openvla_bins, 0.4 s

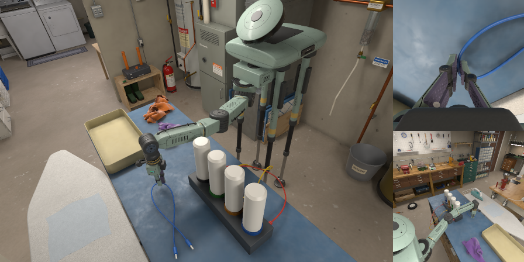R -172 239 1109, 9 77 64, -11 64 -76, 5. Base. Camera 922, -9 -77 -64

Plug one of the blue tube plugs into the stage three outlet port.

126 110 114 122 127 136 0 128 128 128
